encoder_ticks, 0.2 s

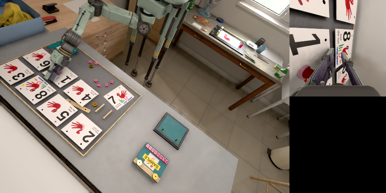R joints 57 98 -93 91 66 -49 -43, 949 -114 836, 74 0 -67, 67 0 74, 21. Torso joints 550. Base. Camera 1180 486 1554, -58 -14 -80, -56 79 26
2702,3165,986,3084,2795,1494,1553,21,550,0,0,2048

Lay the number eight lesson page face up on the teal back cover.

2683,3152,978,3057,2786,1501,1549,21,550,0,0,2048
